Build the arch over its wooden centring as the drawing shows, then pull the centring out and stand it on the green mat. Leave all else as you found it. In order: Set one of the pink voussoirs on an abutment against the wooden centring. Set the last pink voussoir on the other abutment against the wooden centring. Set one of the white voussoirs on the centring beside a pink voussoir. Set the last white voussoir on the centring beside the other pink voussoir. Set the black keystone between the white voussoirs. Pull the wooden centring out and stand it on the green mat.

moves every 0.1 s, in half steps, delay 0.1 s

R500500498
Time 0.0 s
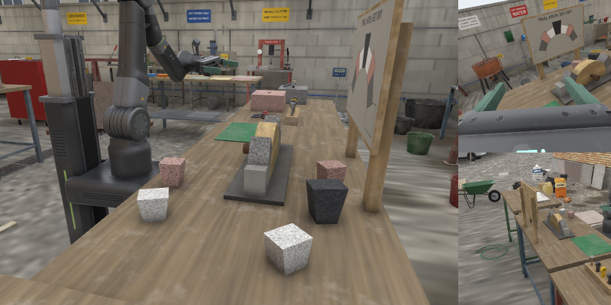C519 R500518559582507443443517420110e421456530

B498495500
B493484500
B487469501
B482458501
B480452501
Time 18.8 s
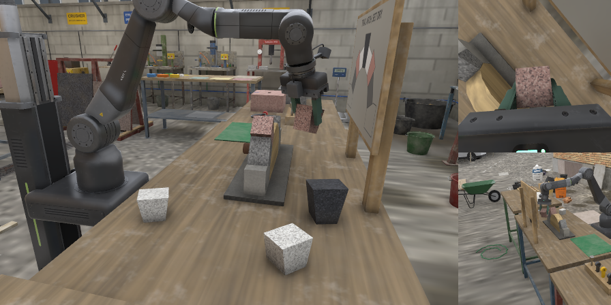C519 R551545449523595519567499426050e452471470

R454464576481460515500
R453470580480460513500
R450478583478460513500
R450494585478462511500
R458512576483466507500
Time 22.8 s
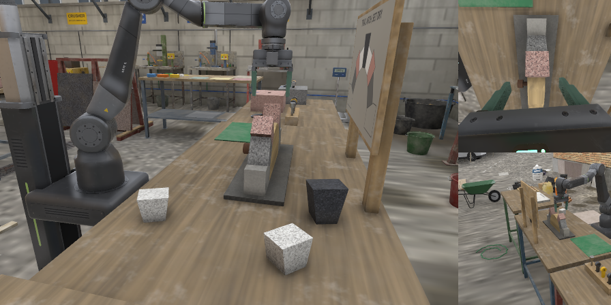C519 R530531479499600490599500488088e438463488

R430464416490458500500
R427484414490456498500
R427496414488454498500
R430504416488452496500
R433510421488452496500
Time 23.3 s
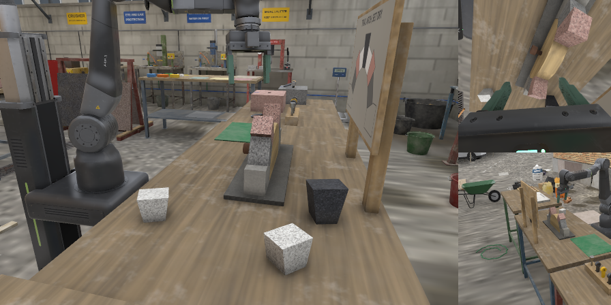C519 R511523458506598482596500529088e417456482

R435516423488454496500
R437518423489454494500
R439522426491454493500
R440524428491452493500
R440528428491452493500
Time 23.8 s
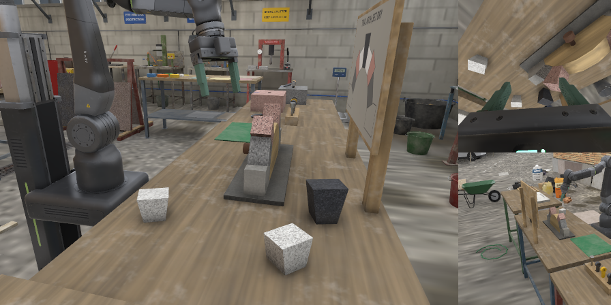C519 R493528436520596479574499568088e397453481

R440530428491454491500
R440532428493454491500
R440534428493452491500
R440540428495452491500
R438544428495454491500
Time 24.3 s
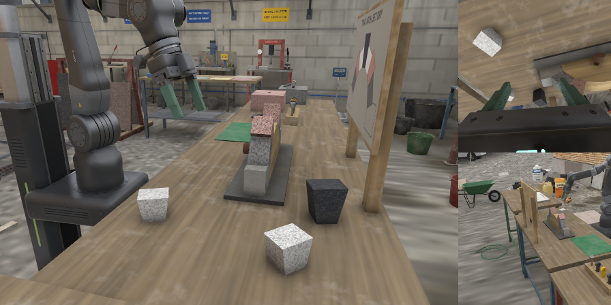C519 R477536416538592486536499593088e390453484

R439546426496456489500
R439550426497458491500
R440556428499460492500
R451558438499466494500
R465558452499474496500
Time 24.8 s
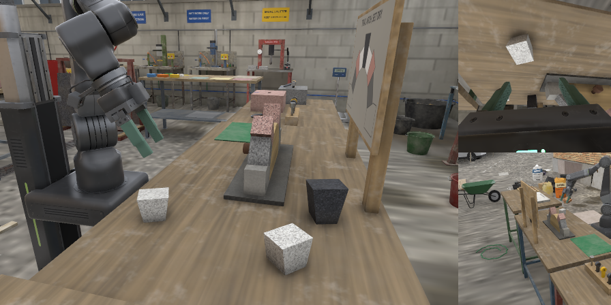C519 R460550396549587502496499600088e400454471

R480544473499482496500
R491520491
hold
hold
hold
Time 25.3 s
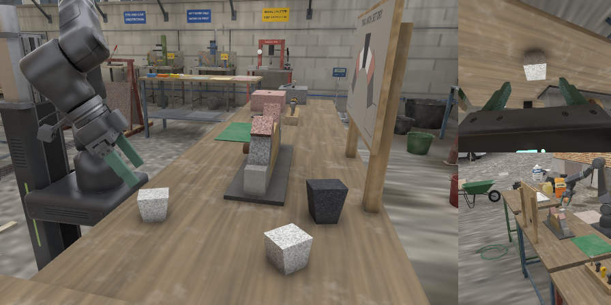C519 R454559389551585509483500598088e404456459

R500500500
R502502502
R508518503
R513534506500500502500
R517546507
R521552507
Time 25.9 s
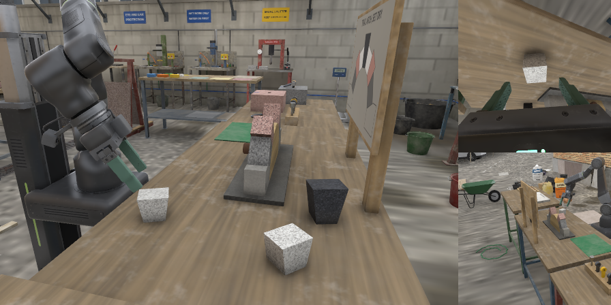C519 R456563389551586509483500599088e406457457

R521554507
R519552507
R517542507
R514532504500500500500
R506518503
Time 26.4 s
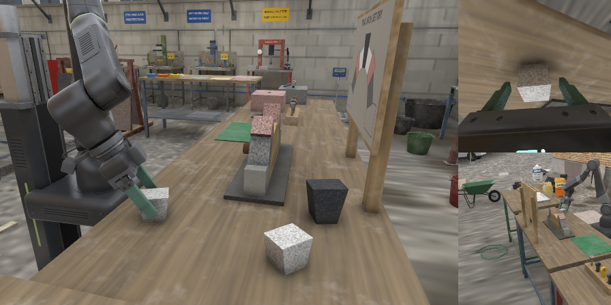C519 R461577391550586509483500598088e412460449

hold
hold
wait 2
R501498504
hold
hold
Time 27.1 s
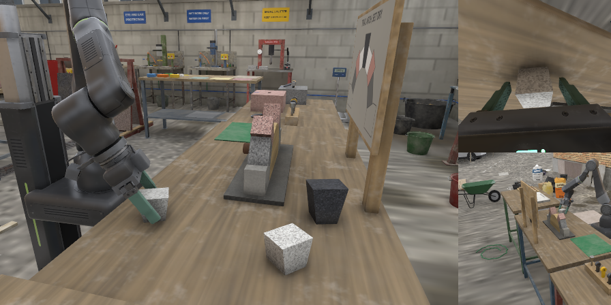C519 R462580391550586509483500599088e413461447

R500500502
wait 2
R500498502500500500460
R500498502500500500460
R500500502500500500460
hold
R500498502500500500460
R500498502500500500460
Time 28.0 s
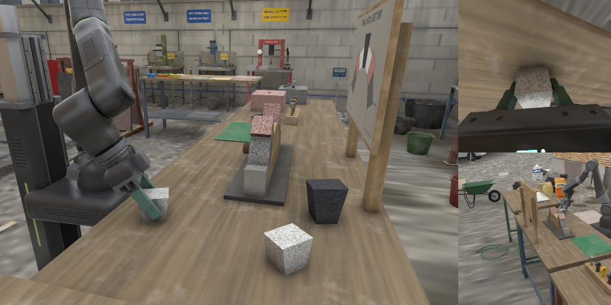C519 R462580391550586509483500599049e413461447

R500498502500500500490
R500498502500500500490
R500498502500500500490
hold
R501484504
R501456504500504500500
